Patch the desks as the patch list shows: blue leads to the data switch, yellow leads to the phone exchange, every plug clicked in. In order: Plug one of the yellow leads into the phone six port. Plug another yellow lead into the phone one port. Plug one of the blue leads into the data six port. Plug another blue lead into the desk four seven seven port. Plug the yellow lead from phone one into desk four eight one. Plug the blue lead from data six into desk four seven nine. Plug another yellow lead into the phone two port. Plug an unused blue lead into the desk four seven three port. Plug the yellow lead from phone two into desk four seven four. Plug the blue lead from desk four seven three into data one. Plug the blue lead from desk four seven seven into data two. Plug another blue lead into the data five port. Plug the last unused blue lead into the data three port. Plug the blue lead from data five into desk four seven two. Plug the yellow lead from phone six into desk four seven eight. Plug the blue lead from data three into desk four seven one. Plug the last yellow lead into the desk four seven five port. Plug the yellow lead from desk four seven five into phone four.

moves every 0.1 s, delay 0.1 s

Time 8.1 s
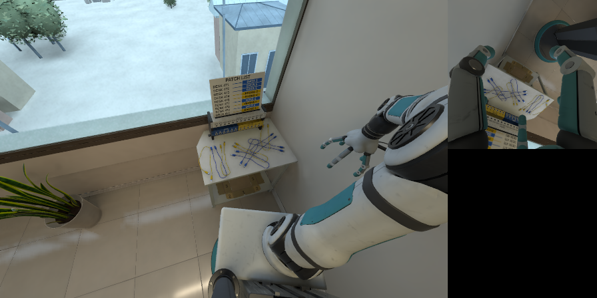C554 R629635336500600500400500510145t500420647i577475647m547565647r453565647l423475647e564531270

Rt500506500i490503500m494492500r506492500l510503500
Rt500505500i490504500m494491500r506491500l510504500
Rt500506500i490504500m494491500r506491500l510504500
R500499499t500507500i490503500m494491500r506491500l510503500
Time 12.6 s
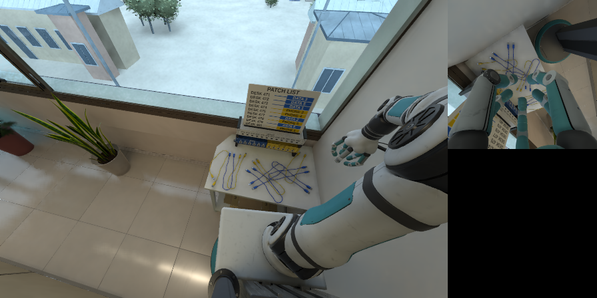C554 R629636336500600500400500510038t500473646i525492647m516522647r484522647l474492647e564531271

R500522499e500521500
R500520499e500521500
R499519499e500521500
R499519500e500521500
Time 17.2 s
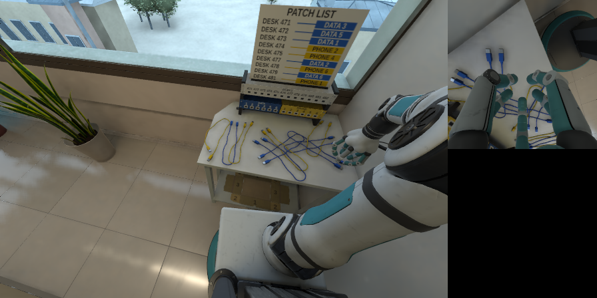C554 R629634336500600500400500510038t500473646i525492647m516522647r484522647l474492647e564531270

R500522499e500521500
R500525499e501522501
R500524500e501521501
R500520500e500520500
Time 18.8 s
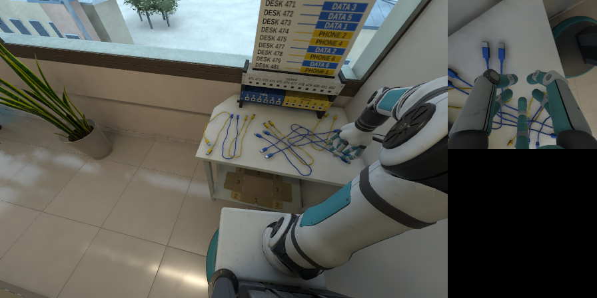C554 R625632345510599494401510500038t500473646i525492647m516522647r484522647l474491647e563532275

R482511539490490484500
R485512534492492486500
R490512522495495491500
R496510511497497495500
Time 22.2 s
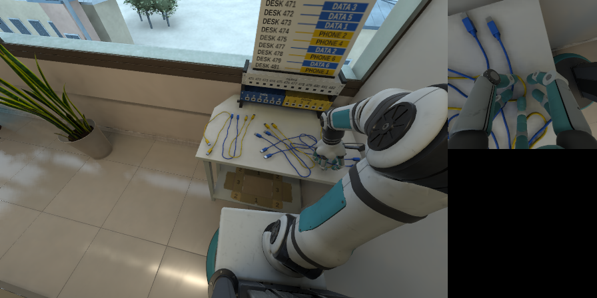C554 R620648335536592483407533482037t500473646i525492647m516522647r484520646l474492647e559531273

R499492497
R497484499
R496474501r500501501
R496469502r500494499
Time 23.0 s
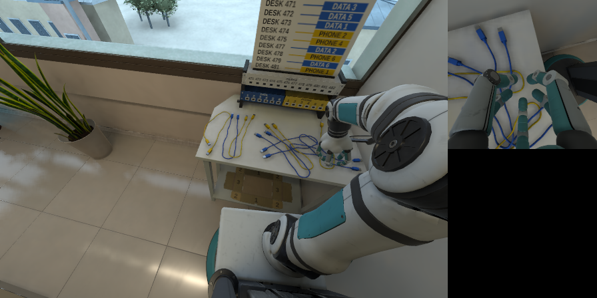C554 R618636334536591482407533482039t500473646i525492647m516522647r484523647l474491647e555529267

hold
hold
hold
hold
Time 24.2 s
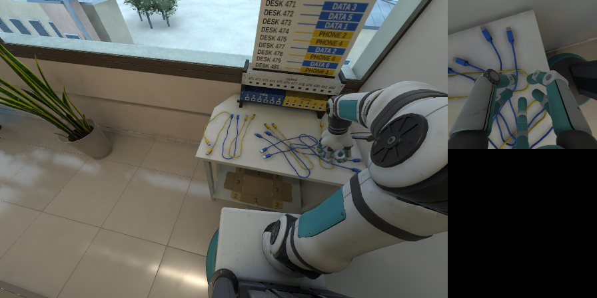C554 R620634339536592483407534486038t500473646i525492647m516522647r484522647l474491647e556530268

R513487544518525502500
R516490548520530504500
R517496549519533505500
R518501547518534506500
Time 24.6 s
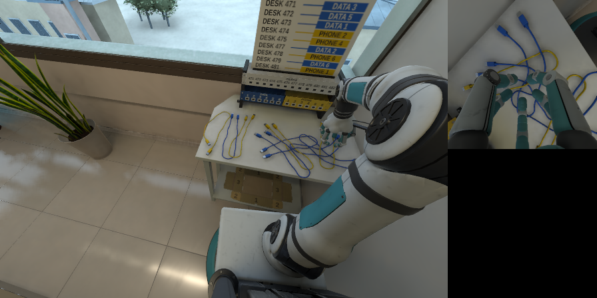C554 R626629361528596497411527537038t500473646i525492647m516522647r484522647l474491647e563533280

R518504545518535508500
R518504545518535509500
R519504547517535509500
R519505548516533510500
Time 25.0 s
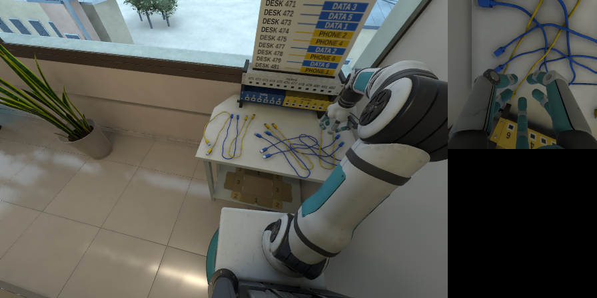C554 R632631379518598508437505577038t500473646i525492647m516522647r484522647l474491647e570538289

R518507545514528509500
R516509539511523508500
R510511525507515506500
R504511512503508504500
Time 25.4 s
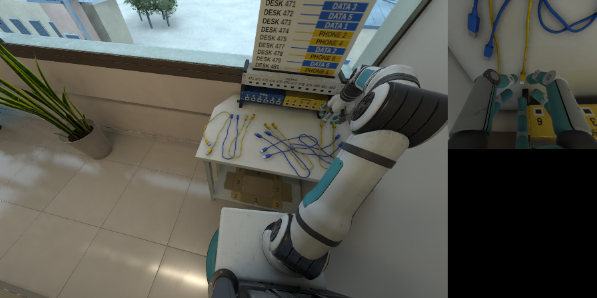C554 R639635398510598519472484595038t500473646i525492647m516522647r484522647l474491647e579547301

R501506503501504502500
R500502500
hold
hold
R500499500
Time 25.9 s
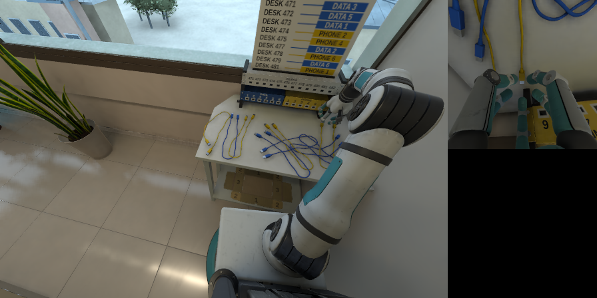C554 R640638400509598520478482596038t500473646i525492647m516522647r484522647l474491647e581550304

hold
hold
hold
R501509499503500504500
R503519500504499508500
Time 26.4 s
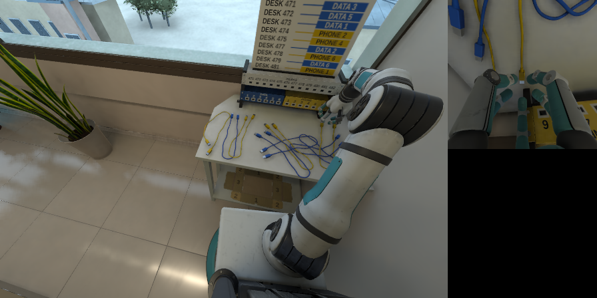C554 R640638400509598520477482596038t500473646i525492647m516522647r484522647l474491647e581550305

R504523500504499509500
R502521501503499507500
R501516500502500504500
R500512499
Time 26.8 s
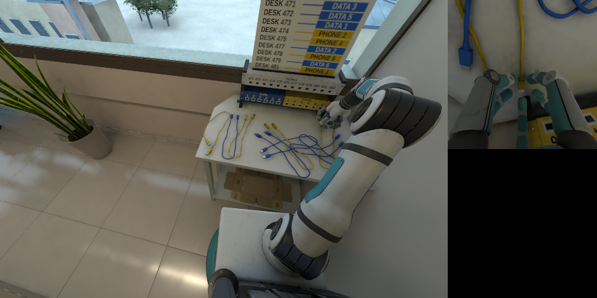C554 R641648401497597525479475594038t500473646i525492647m516522647r484522647l474491647e587554307

R499507499
R499507500
Rt500497502
Rt500495503
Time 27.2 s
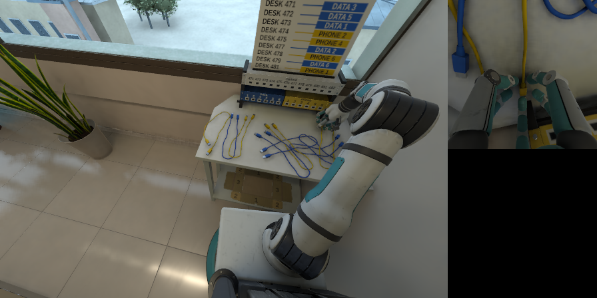C554 R641649401497597526479474594035t500477644i525492647m516522647r484522647l474491647e587555307

hold
Rt500493504
hold
Rt500492504
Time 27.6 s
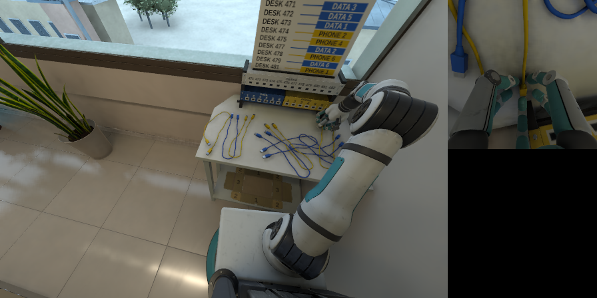C554 R641649401497597525479474594035t500477645i525492647m516522647r484522647l474491647e587555307

R498505499t500491504
R498503498
R498502497t500490505
R498503497t500489505
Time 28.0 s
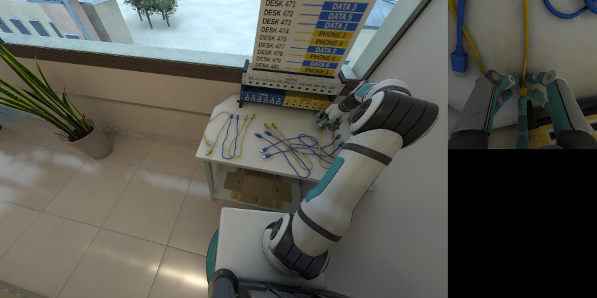C554 R641649400497597526479474594036t500476645i525492647m516522647r484522647l474491647e587554307

R498504498t500498502i497501500m498498500r502498500l503501500
Rt500503501i495502500m497496500r503496500l505502500
Rt500504501m497496500r503496500l505502500
R498504499t500504501i495502500m497496500r500499500l505502500
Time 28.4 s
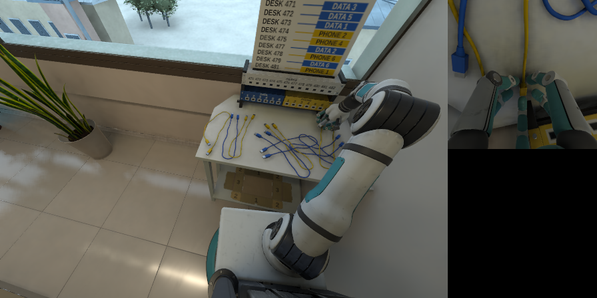C554 R641649400497597526479474594031t500479646i522493647m514520647r485521647l477492647e587554307

Rt500504501i495502500m497496500l505502500
Rt500504501i495502500m497495500l505502500
Rt500504501i495502500m497495500l506502500
Rt500505500i494502500m497495500l506502500
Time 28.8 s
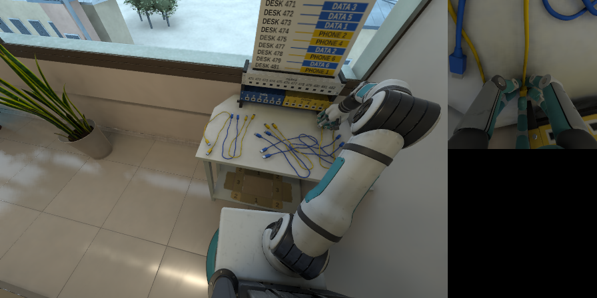C554 R641649400497596526479473594024t500485647i518495647m511515647r485521647l482494647e587554306

Rt500499499i499500499m496495499l506502499
Rm499499499l506502499
hold
Rt500508497i489503495m494492495r505493496l508503495
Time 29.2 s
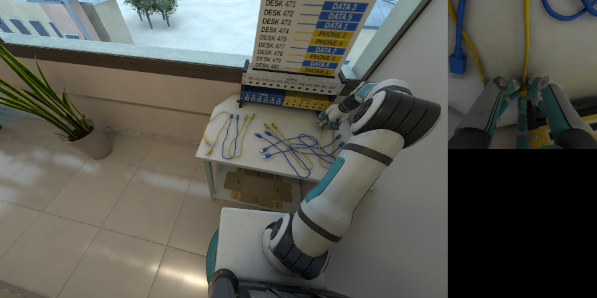C554 R641649400497596527479473594022t500485646i517495647m509512648r484521647l488496647e587554306

Rt500514494i481506490m488485490r510486492l515506489
Rt500518490i474508484m484480484r514480487l522508483
hold
R499501499t500516491l521507485
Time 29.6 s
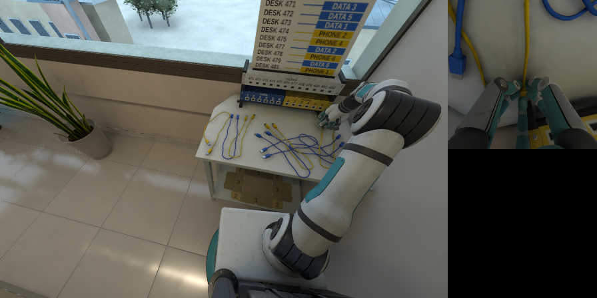C554 R641649400497596527479473594018t500488646i514497646m509511647r486520645l489496646e587554306

R498499499r513482489
R498496498i477505486
R499492498
R499487499
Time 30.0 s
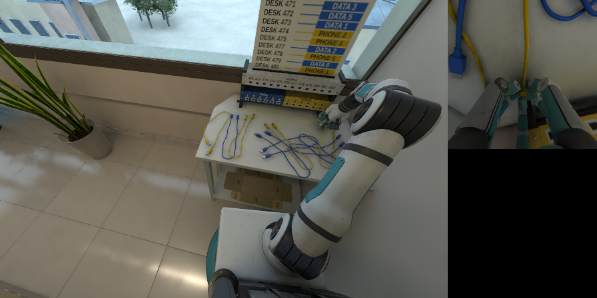C554 R641649400497596526479474594017t500489646i514498646m508512647r486520646l489497646e586554306

R500484499
R499483499
R500486499
R500492500
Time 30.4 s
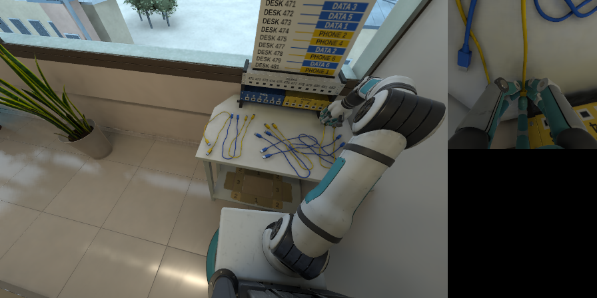C554 R641643400496597526479474594017t500489646i514498646m508512647r486520646l489497646e585552305

hold
hold
hold
R498493498501499500500
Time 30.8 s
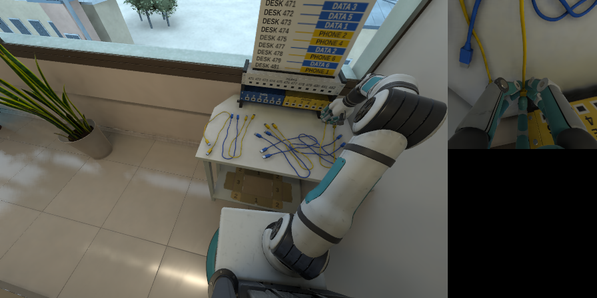C554 R641641400496597526479474594017t500489646i514498646m508512647r486520646l489497646e585552305

R496488497504498499500
R492487495509497498500
R489490493513495497500
R486492491516495496500
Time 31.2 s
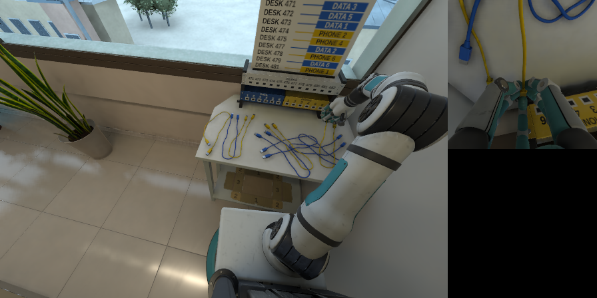C554 R638637399497594534475466591017t500489646i514498646m508512647r486520646l489497646e583548301

R485494492517495493500
R485496497517496489500
R486499503516496487500
R492501507511497488500
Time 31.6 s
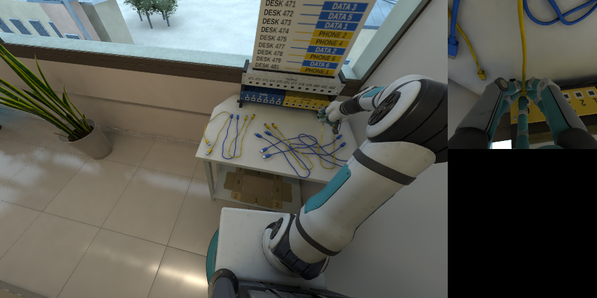C554 R632635399507581559462448576017t500489646i513498646m508512647r486520646l489497646e574538289

R498502509507499490500
R500501507504500494500
hold
R500499500501500499500
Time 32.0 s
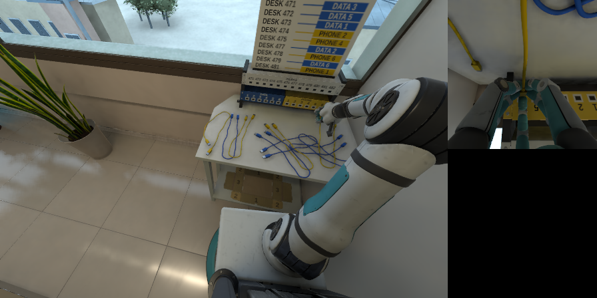C554 R632636402514576564456447572017t500489646i513498646m508512647r486520646l489497646e573538289

hold
hold
hold
hold
R503499503
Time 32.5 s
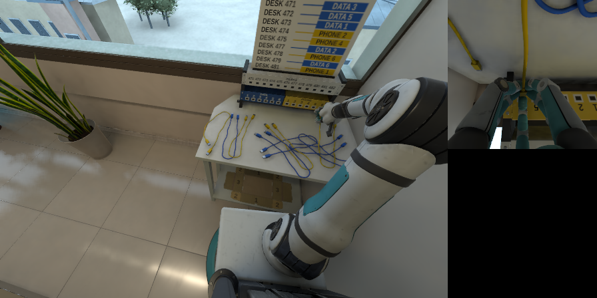C554 R632636402514575564456447572017t500489646i513498646m508512647r486520646l489497646e573538289

R505498508501500500500
R505499509
R502499508
R501498508
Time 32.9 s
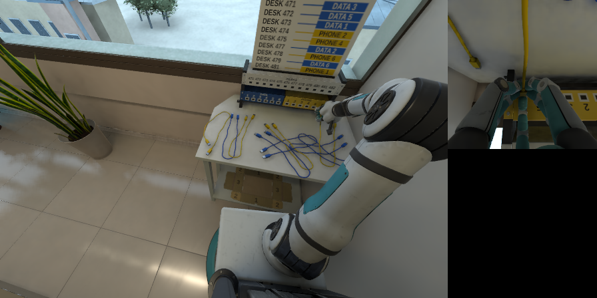C554 R633636405514575565456446572017t500489646i513498646m508512647r486520646l489497646e574539291

R501499507
R502500506502500499500
R502500505504500499500
R501499506505500499500
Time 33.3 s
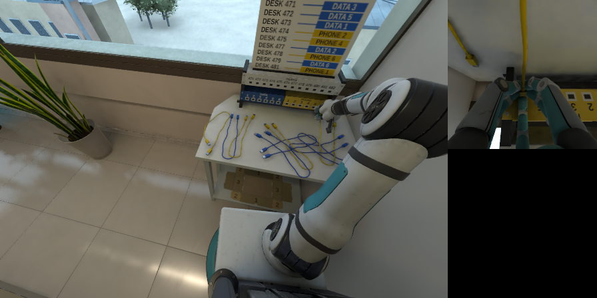C554 R634636408515573566455445571017t500488646i514497646m509511647r487520646l489497646e575540293

R501498506505500499500
hold
hold
hold
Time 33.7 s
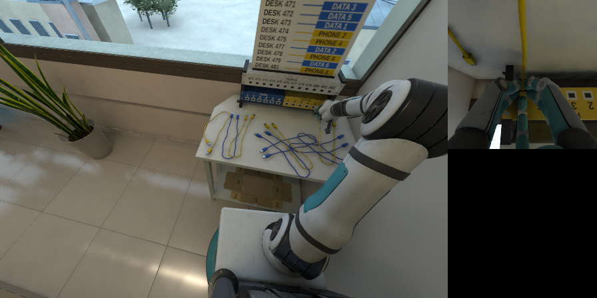C554 R634636409515570570455442568016t500487647i513497646m508510646r487519646l489495646e575540293

R501494503502500499500t500515491i480505487m487484487r511485490l519507487
R501491502503500499500t500513492i482505489m488485489r510487492l517507488
R501489502t500512493i483505490m489486490r509488492l516506489
R501488502i484504491m490487491r508488493l515506490
